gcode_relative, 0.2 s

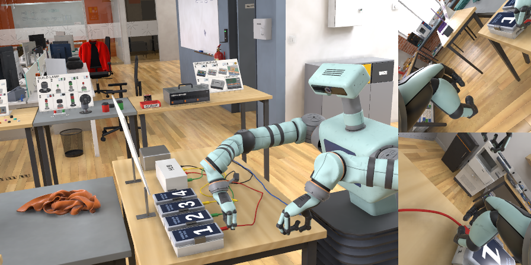R 590 88 41, 0 0 -100, 0 100 0, 6, tips 14 26 91, 15 53 92, 6 36 62. L 500 334 132, 0 0 -100, -100 0 0, 14, tips 14 -21 90, 14 -58 92, 5 -36 63. Base. Camera 979 1188 696, -26 -92 -28, -96 28 -5

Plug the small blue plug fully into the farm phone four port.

T1 G91 G1 X-5.3 Y-0.4 Z11.3 A0.0 B0.0 C0.0 S5.7
T1 M100 (index) 0.0 -1.2 -0.2
T2 G91 G1 X0.0 Y0.0 Z0.0 A0.0 B0.0 C0.0 S14.0
